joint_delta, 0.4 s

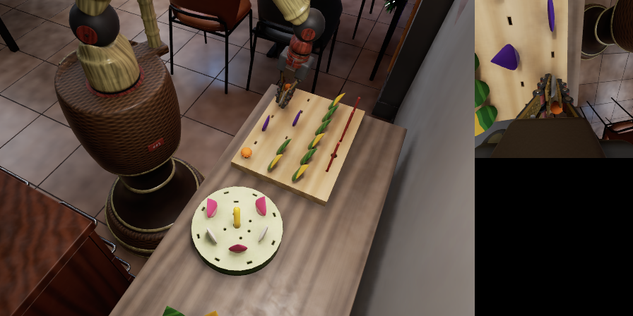R joints -43 21 30 89 5 48 109, 414 380 875, -15 -6 -99, -92 -35 16, 11. Torso joints 198. Base. Camera 935 -266 1640, -46 39 -80, 66 75 -1

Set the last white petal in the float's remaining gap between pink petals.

R500495498502500504501499 B500500500
